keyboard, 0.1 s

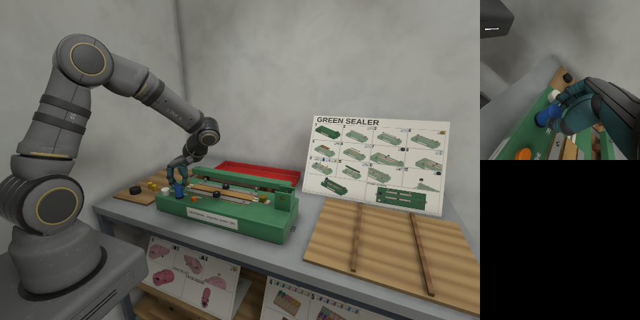R -205 335 695, -6 100 1, -88 -6 46, 18, tips 12 24 104, 20 55 106, 5 53 105. Base. Camera 437, -1 34 94, 100 3 0

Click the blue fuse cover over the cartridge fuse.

> x1 thumb -1 -4 1 index 0 3 1 middle 0 2 1
